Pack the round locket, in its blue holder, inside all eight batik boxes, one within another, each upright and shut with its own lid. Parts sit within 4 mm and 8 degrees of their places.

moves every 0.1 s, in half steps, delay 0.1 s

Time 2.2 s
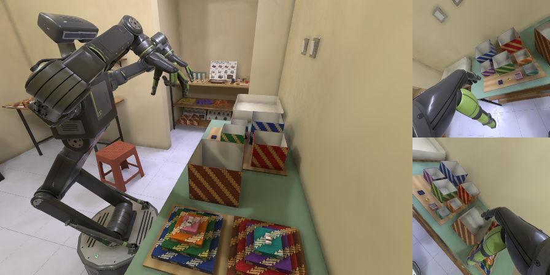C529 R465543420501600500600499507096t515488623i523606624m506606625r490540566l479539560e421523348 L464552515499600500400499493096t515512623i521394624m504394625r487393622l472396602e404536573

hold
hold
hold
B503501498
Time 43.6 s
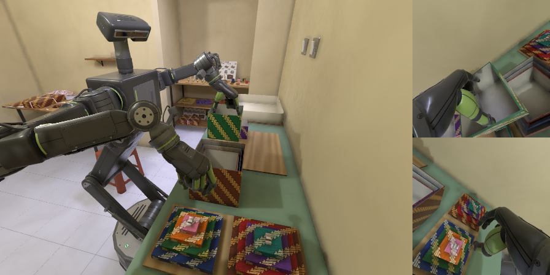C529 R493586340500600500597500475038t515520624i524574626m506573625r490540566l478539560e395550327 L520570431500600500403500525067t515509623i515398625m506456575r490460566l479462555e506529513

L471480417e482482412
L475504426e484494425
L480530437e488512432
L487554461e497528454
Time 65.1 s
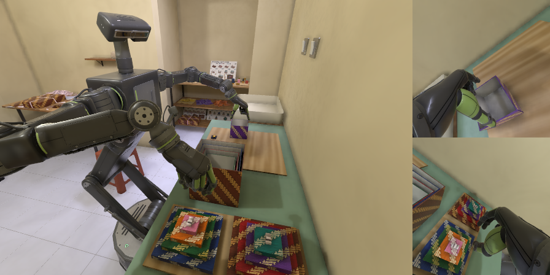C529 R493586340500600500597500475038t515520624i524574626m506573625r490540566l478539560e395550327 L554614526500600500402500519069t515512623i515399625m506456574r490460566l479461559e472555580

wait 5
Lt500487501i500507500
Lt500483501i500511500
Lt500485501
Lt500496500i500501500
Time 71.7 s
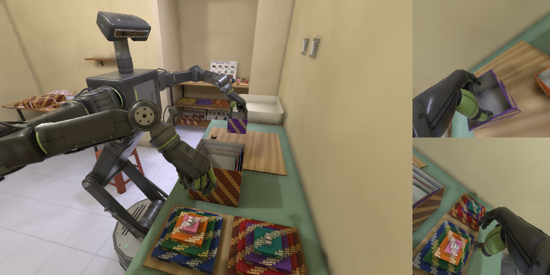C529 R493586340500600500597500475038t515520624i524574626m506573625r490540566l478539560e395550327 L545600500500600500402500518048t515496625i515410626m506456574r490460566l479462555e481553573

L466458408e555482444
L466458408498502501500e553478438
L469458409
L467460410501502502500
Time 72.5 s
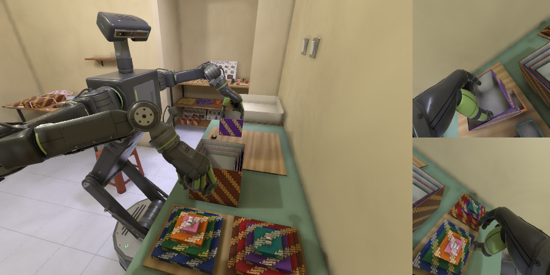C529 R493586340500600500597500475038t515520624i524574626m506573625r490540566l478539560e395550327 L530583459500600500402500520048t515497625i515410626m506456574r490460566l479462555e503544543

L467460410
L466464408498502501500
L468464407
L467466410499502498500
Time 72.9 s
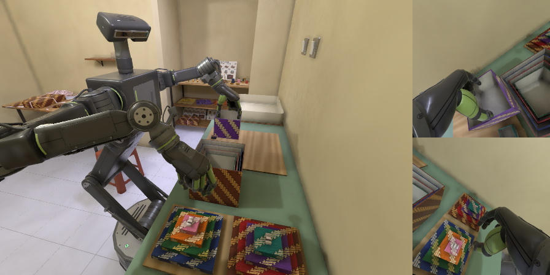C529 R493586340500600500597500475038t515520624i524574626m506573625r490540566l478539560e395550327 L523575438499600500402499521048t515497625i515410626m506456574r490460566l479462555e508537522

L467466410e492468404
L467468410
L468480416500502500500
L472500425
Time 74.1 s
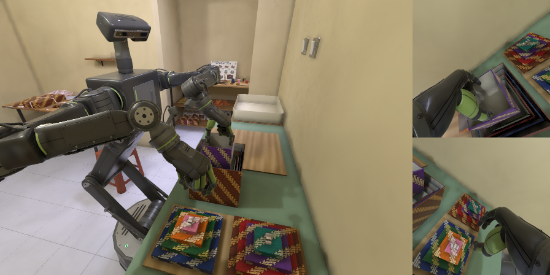C529 R493586340500600500597500475038t515520624i524574626m506573625r490540566l478539560e395550327 L512589405500600500403500522048t515497625i515410626m506456574r490460566l479462555e504541486

hold
hold
L498498504
hold
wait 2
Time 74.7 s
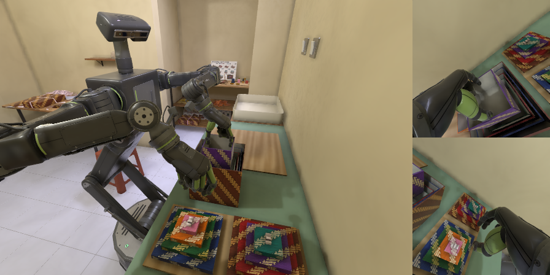C529 R493586340500600500597500475038t515520624i524574626m506573625r490540566l478539560e395550327 L512590405500600500403500522048t515497625i515410626m506456574r490460566l479462555e505541486

hold
hold
L498496504
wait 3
L499504503
L499514503
L499530503
L499544503
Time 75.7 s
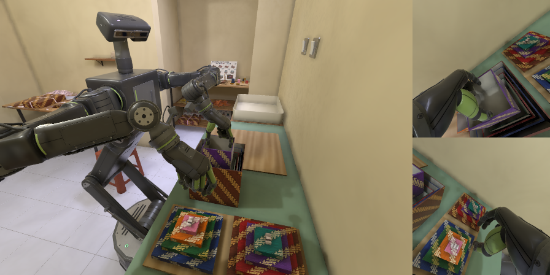C529 R493586340500600500597500475038t515520624i524574626m506573625r490540566l478539560e395550327 L512592405500600500403500522048t515497625i515410626m506456574r490460566l479462555e505542486

L499560503
L499574503e501538494
L499576503e501540497
L499570503e497540492
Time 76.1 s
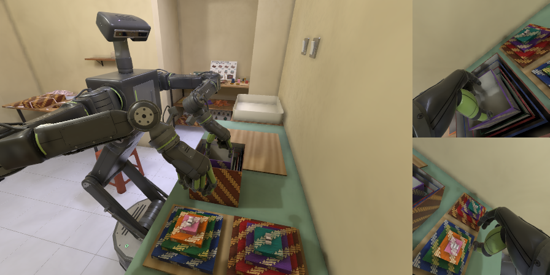C529 R493586340500600500597500475038t515520624i524574626m506573625r490540566l478539560e395550327 L512605405500600501403500523048t515497625i515410626m506456574r490460566l479462555e505549486

L497556502e498532497
L498538501e498520497
L498522501
L498510504
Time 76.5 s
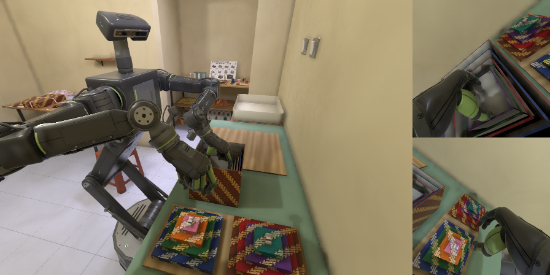C529 R493586340500600500597500475038t515520624i524574626m506573625r490540566l478539560e395550327 L512618405500600500403500523048t515497625i515410626m506456574r490460566l479462555e505556485

hold
L499498503
hold
hold
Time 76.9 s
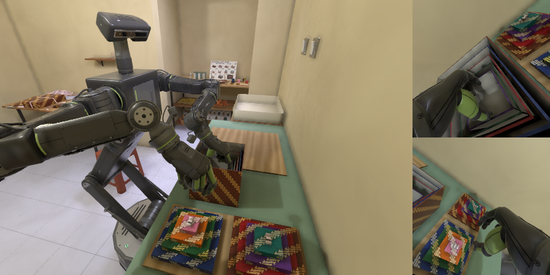C529 R493586340500600500597500475038t515520624i524574626m506573625r490540566l478539560e395550327 L512620405500600500403500522048t515497625i515410626m506456574r490460566l479462555e505557485

hold
L498498501
L499500503
L499502503
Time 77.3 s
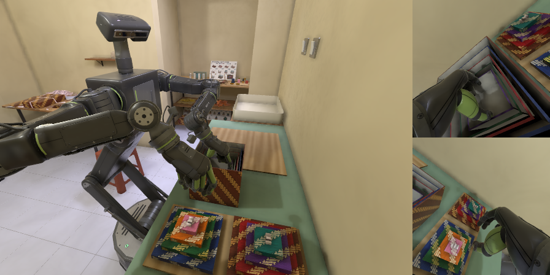C529 R493586340500600500597500475038t515520624i524574626m506573625r490540566l478539560e395550327 L512620405500600500403500522048t515497625i515410626m506456574r490460566l479462555e505557485

L499502503
L499502503
L497502502
hold
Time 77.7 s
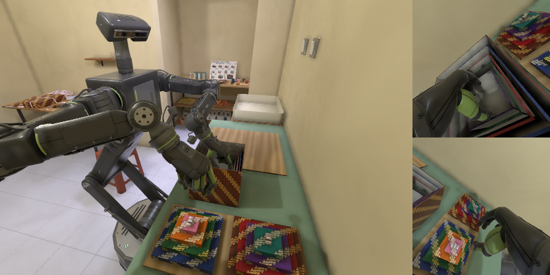C529 R493586340500600500597500475038t515520624i524574626m506573625r490540566l478539560e395550327 L513621405500600500403500522048t515497625i515410626m506456574r490460566l479462555e505558485

hold
L499500503
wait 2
Lt501499499i500504500l500499505
Lt501495499
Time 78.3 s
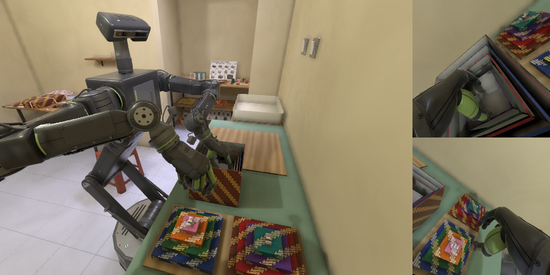C529 R493586340500600500597500475038t515520624i524574626m506573625r490540566l478539560e395550327 L512621405500600500403500522048t515496625i515410626m506456574r490460566l479462555e505558485

Lt500499499i500504500
Lt500497500i500503500
Lt500486499i501515499m500500499r500500498l500500499
Lt500498500i500501500m500500501r500499500l500500499
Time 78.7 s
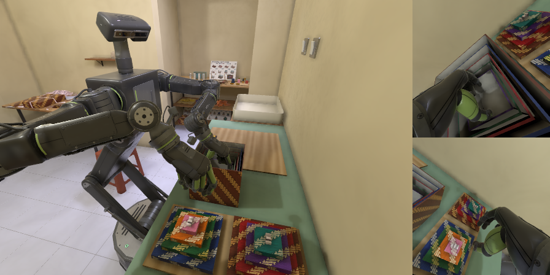C529 R493586340500600500597500475038t515520624i524574626m506573625r490540566l478539560e395550327 L512621405500600500403500522042t515493624i515415626m506456574r490460566l479461560e505558485

Lm500500501l499500500
Lr500500501l500500501
hold
hold
L497486502t500494500i500505500
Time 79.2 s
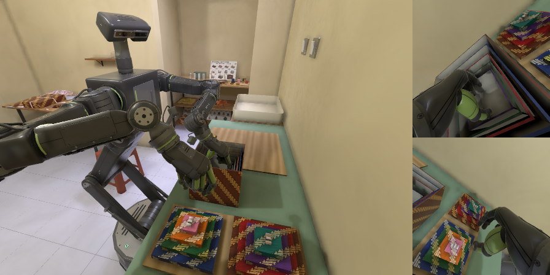C529 R493586340500600500597500475038t515520624i524574626m506573625r490540566l478539560e395550327 L512621405500600500403500522040t515491624i515415626m506456575r490460566l479461560e505558485

L497472502
L499452503t500494500i500505500
L499432503500502500500t500501500i500501500
L498414504t501490499i501511499m500500498r500500498l500500499e501452506
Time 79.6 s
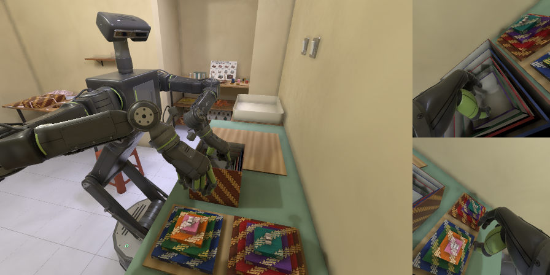C529 R493586340500600500597500475038t515520624i524574626m506573625r490540566l478539560e395550327 L512616405500600500403500522033t515486624i515420626m506456575r490460566l479461560e505555485

L498402504t500498500i500502500m500500499r500500499e498446501
L498402508t501488498i501512498m500500499r500500499l500500499e497446502
L498410515t499503500i499496500m500500501r500500501l500500501e499452513
L499428536l500500501e504462533
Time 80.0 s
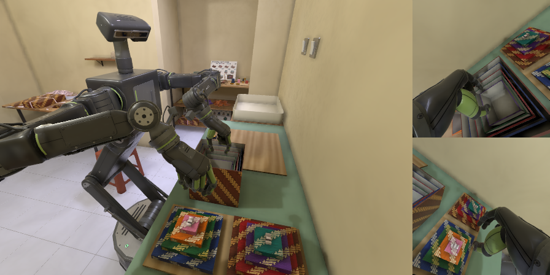C529 R493586340500600500597500475038t515520624i524574626m506573625r490540566l478539560e395550327 L512593406500600500403500523020t516478624i516430625m506456573r490460565l479461559e505542488

L498452558t499506501e508474547
L498482577
L497510585
L497530589
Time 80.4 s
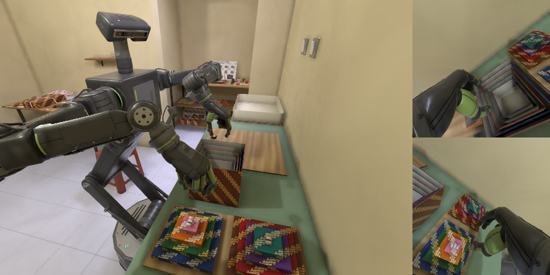C529 R493586340500600500597500475038t515520624i524574626m506573625r490540566l478539560e395550327 L512585417500600500403500523029t515484624i515423625m506456574r490460566l478461560e507539498

L499538593
L499542593e502522591
L497544594e495520590
L497542594500500500500e489526592
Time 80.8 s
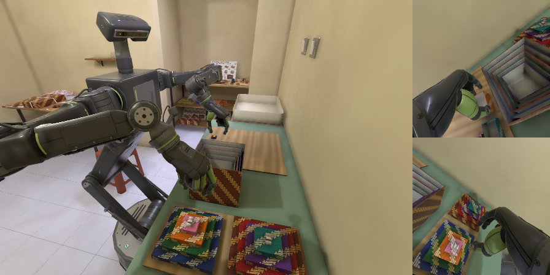C529 R493586340500600500597500475038t515520624i524574626m506573625r490540566l478539560e395550327 L512593437500600500403500523029t515484624i515423625m506456574r490460566l478461560e509544517

L497542594e482526596
L497544594e474524594
L497546594e466526592
L499544593
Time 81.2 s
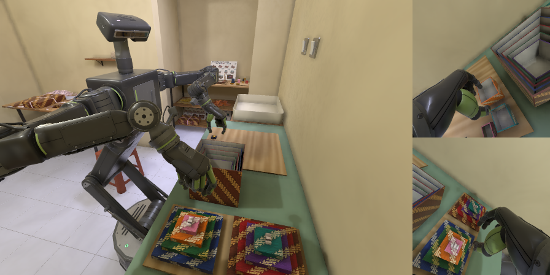C529 R493586340500600500597500475038t515520624i524574626m506573625r490540566l478539560e395550327 L512603457500600500403500523029t515484624i515423625m506456574r490460566l478461560e505549538

L499544593
L497544594
L497544594
L499544593
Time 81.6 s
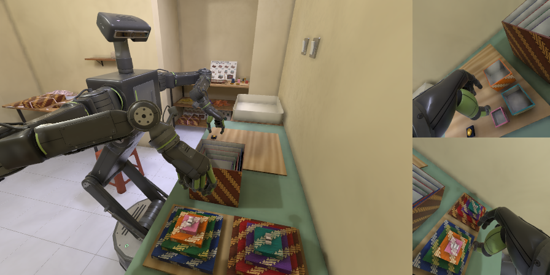C529 R493586340500600500597500475038t515520624i524574626m506573625r490540566l478539560e395550327 L512614477500600500403500523029t515484624i515423625m506456574r490460566l478461560e494555560

L499544593500502500500e412504581
L497542594e406496573
L498542591
L497540582
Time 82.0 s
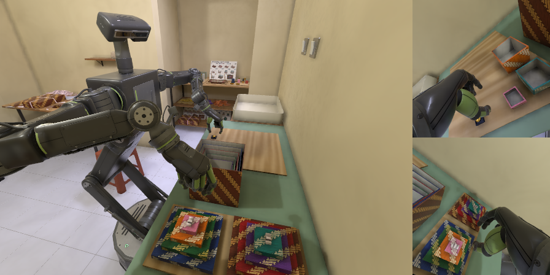C529 R493586340500600500597500475038t515520624i524574626m506573625r490540566l478539560e395550327 L512623498500600500403500524029t515484624i515423625m506456574r490460566l478461560e475557578

L498534572
L499524555
L501516539
L499510522
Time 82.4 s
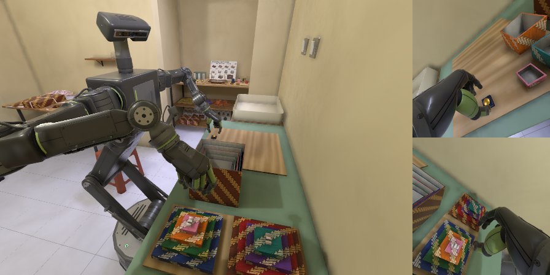C529 R493586341500600500597500475038t515520624i524574626m506573625r490540566l478539560e395550327 L512631513500600500403500524029t515484624i515423625m506456574r490460566l478461560e460556586

L499504510
hold
hold
hold
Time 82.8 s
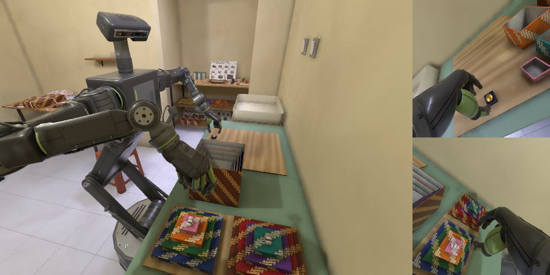C529 R493586340500600500597500475038t515520624i524574626m506573625r490540566l478539560e395550327 L512633516500600500403500524029t515484624i515423625m506456574r490460566l478461560e457556587

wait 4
L500500500
hold
hold
hold
L499508498
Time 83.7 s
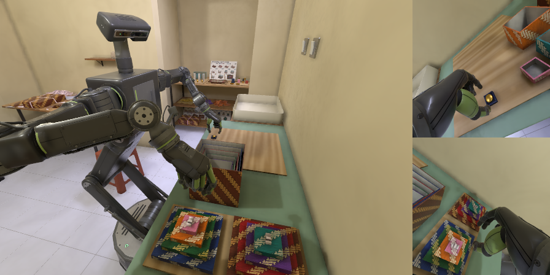C529 R493586340500600500597500475038t515520624i524574626m506573625r490540566l478539560e395550327 L512633516500600500403500524029t515484624i515423625m506456574r490460566l478461560e457556587

L499518498
L499522498
L497520499
L498518501
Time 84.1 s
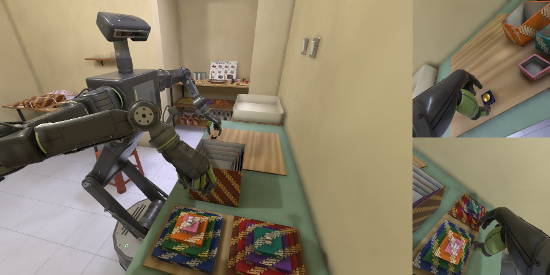C529 R493586340500600500597500475038t515520624i524574626m506573625r490540566l478539560e395550327 L512637516500600500403500524029t515484624i515423625m506456574r490460566l478461560e459557586

L498516501
L500512500
L500506500
hold
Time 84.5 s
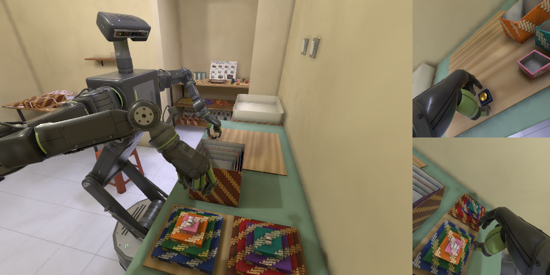C529 R493586341500600500597500475038t515520624i524574626m506573625r490540566l478539560e395550327 L512640516500600500403500524029t515484624i515423625m506456574r490460566l478461560e461558585

L498500501
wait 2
Lt500494500i500505500
hold
Lt500494500i500505500
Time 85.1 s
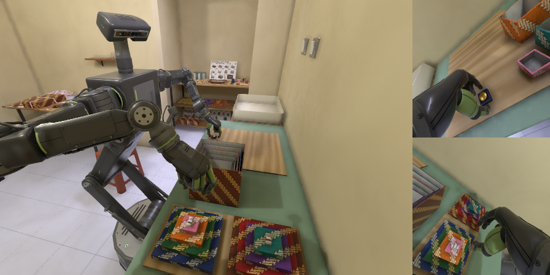C529 R493586340500600500597500475038t515520624i524574626m506573625r490540566l478539560e395550327 L512641516500600500403500524025t515481624i515425625m506456574r490460566l478461560e461558585

Lt500495500i500505500
Lt500496500
Lt500496500i500504500
Lt500499500i500501500
Lt501495499i501504499m500500499r500500499l501500499
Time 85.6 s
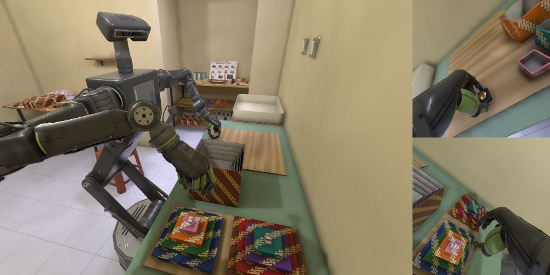C529 R493586340500600500597500475038t515520624i524574626m506573625r490540566l478539560e395550327 L512640516500600500403500524017t515475625i515430625m506456574r490460566l479461560e461558585

Lt501494499i501506499m500500497r500500497l501500497
Lt501494499
Lt500494499i500506499m500500497r500500497l500500497
Lm500500497r500500497l500500498
Lm500500497l500500498
Lm500500497r500499498l500499498
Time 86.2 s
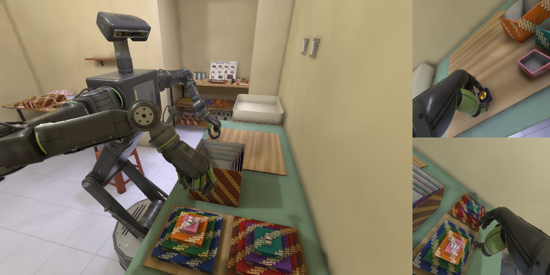C529 R493586340500600500597500475038t515520624i524574626m506573625r490540566l478539560e395550327 L512641516500600500403500524016t515475625i515431625m506456570r491460562l479461556e461558585

hold
hold
L500494500m500500499r499499499l500499499
L500486500
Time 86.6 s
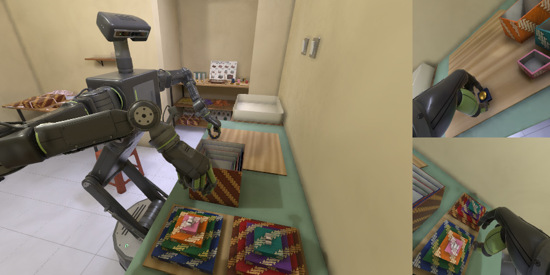C529 R493586340500600500597500475038t515520624i524574626m506573625r490540566l478539560e395550327 L512640516500600500403500524016t515475625i515431625m507456567r491459560l479460554e461558585

L498478501
L498470497
L495458484
L493452469
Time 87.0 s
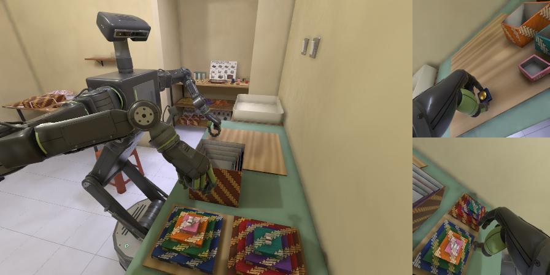C529 R493586341500600500597500475038t515520624i524574626m506573625r490540566l478539560e395550327 L512635515500600500403500524016t515475625i515431625m507456567r490458559l478459553e459557586

L489460448
L486476429
L483490416e589512454
L481500413e599514436
